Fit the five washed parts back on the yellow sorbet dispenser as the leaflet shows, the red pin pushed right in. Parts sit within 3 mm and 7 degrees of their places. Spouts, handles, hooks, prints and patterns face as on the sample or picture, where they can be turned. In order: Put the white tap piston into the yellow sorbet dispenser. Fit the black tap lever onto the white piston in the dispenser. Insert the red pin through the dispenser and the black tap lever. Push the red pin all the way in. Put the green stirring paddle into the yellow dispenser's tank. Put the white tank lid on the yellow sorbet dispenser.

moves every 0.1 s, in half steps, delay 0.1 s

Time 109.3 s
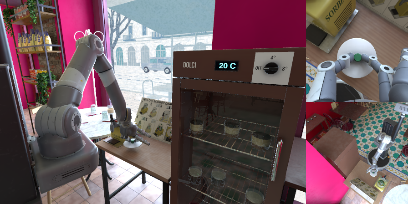C515 R459635514507586550599499487018t500480676i530618663m500521678r470618663e423487459

R496396517504496513500t500516493i500492506m500475489r500492506e559432401
R495412515505496512500t500518492m500472487r500492505e540452419
R493422517504496510500t500521490m500467484r500492505e521464433
R490418519502496509500i500499500r500493504e487468450
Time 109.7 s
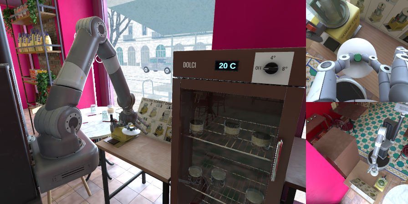C515 R458614518499585553599508490017t500481675i530609670m500521678r470608670e433472438

R489412523503498506500t500520491r500493504e463470458
R480412531501498504500e455474465
R475412544499500499500i500495503r500495502
R471416558497502494500i500493504
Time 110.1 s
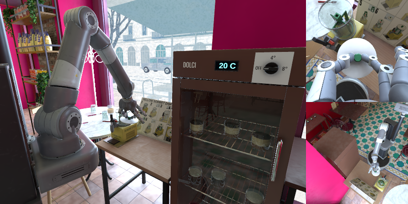C515 R455595524495584554599512491017t500481675i530607670m500521678r470601674e428465428

R462436572496502490500r500497501
R460458581495502488500r500496502
R457480595494504487500i500497501
R455498605495506486500
